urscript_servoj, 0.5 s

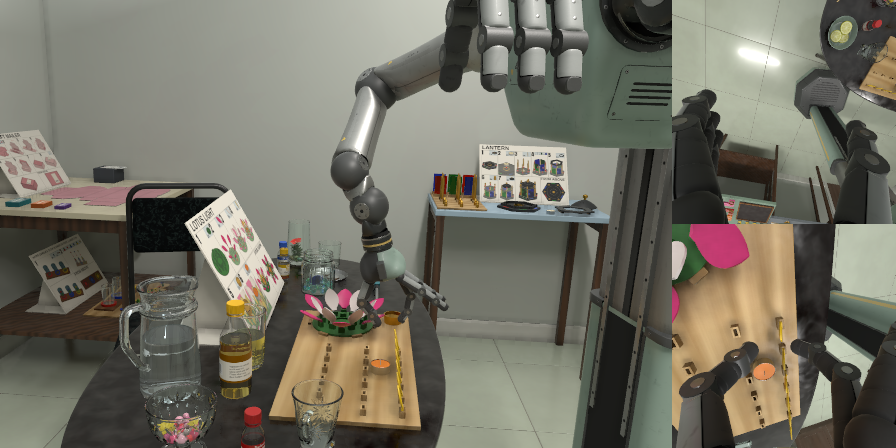R joints 62 54 -111 114 -61 -18 -22, 261 -256 92, -25 5 -97, -94 21 26, 33, tips 0 -36 145, 23 101 130, 0 14 146, -23 103 129. L joints 4 134 5 124 -69 40 -138, 376 414 550, 0 0 -100, 0 -100 0, 126, tips 0 76 145, 23 -74 147, 0 -74 147, -23 -74 147. Torso joints 882. Base. Camera 537 823 530, -14 -97 -22, -99 13 3
servoj([1.0838, 0.9465, -1.9382, 1.9902, -1.0633, -0.3189, -0.3897]) # right
rq_move(189) # right
set_thumb([0.000, -0.036, 0.145]) # right
set_index([0.023, 0.101, 0.130]) # right
set_middle([0.000, 0.014, 0.146]) # right
set_ring([-0.023, 0.103, 0.129]) # right
servoj([0.0662, 2.3303, 0.0902, 2.1574, -1.2066, 0.7007, -2.4104]) # left
rq_move(0) # left
set_thumb([0.000, 0.076, 0.145]) # left
set_index([0.023, -0.074, 0.147]) # left
set_middle([0.000, -0.074, 0.147]) # left
set_ring([-0.023, -0.074, 0.147]) # left
set_torso([0.882])
set_base([0.000, 0.000, 0.0000])

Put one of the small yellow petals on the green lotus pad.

servoj([1.0721, 0.9439, -1.9394, 1.9740, -1.0459, -0.3208, -0.4080]) # right
rq_move(190) # right
set_thumb([0.000, -0.033, 0.145]) # right
set_index([0.023, 0.103, 0.129]) # right
set_middle([0.000, 0.016, 0.146]) # right
set_ring([-0.023, 0.102, 0.129]) # right
set_base([0.000, 0.000, 0.0002])
